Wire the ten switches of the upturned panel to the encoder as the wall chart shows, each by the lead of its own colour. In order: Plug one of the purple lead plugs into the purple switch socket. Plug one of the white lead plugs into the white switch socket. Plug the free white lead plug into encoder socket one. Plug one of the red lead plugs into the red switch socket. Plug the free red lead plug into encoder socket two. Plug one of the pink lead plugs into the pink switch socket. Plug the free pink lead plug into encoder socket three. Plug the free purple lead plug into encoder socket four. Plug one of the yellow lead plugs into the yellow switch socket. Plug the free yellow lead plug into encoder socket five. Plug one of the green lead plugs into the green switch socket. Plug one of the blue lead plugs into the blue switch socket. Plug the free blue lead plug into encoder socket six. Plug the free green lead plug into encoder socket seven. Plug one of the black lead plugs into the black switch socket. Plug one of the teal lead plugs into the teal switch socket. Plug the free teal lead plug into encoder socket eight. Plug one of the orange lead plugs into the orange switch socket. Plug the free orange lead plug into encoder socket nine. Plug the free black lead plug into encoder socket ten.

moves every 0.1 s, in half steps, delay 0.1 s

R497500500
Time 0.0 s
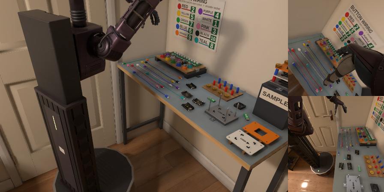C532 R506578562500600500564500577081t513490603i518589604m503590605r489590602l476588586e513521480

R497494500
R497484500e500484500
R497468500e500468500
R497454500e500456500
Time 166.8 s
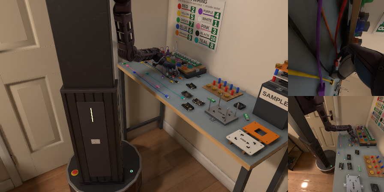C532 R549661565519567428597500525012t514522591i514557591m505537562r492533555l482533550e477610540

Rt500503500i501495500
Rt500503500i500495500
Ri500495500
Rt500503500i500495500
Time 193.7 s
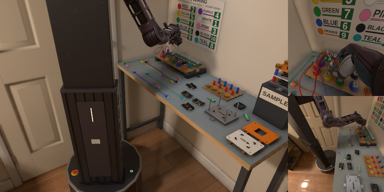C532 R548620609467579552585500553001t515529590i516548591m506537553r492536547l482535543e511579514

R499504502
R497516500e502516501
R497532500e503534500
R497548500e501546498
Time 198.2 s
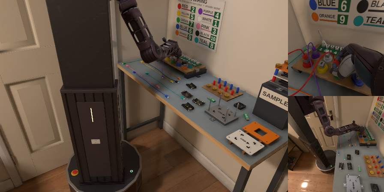C532 R549641608474579556586493550002t516528591i515548591m506537553r492536547l482535543e508600513

R495510507
R497508505
R499506502
R500502497
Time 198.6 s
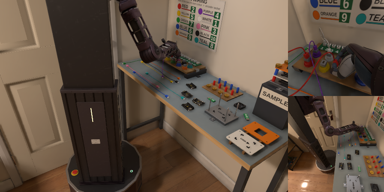C532 R548643609474579556586493550002t516528591i515548591m506537553r492536547l482535543e507601514

R502500494
R502498494
R502500494
R502500494
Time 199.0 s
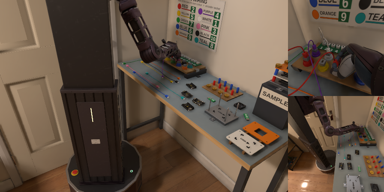C532 R549643608474579556586493550002t516528591i515548591m506537553r492536547l482535543e508601514

R503500492t499516491
hold
R503500492
hold
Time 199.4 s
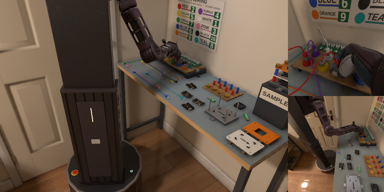C532 R549643608473578556586493550002t516528591i516548591m506537553r492536547l482535543e508600513

hold
hold
Rt497514493i503485489
Rt497511494i503487491
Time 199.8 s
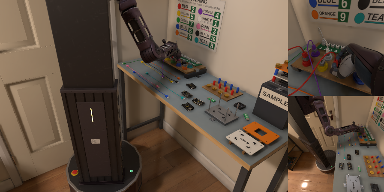C532 R549643608473578556586493550002t516528591i516548591m506537553r492536547l482535543e508600513

Rt496510495i502488492
Rt496509495i502489492
R502500494t496508496i502490493
Ri501491494
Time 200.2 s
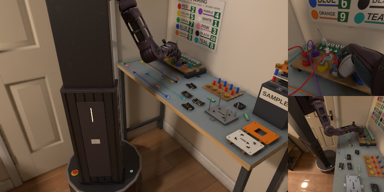C532 R549643607473578556586493550003t516527591i517548591m506537553r492536547l482535543e508600513

Ri500492495
Rt496508496i499493496
hold
hold
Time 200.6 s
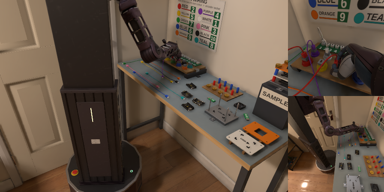C532 R550643607474578556586493550004t515526592i516548591m506537553r492536547l482535543e508600513

hold
R502502494
R503502492
R504502491
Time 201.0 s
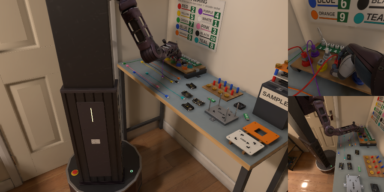C532 R550643607474578556586493550004t515526592i515548591m506537553r492536547l482535543e508600513

hold
hold
hold
R500500497
R496498502
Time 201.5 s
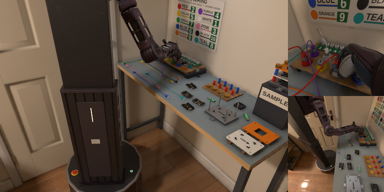C532 R550643607474578556586493550004t515526592i515548591m506537553r492536547l482535543e509600513

R496498502
hold
hold
Rt499514492i502489493
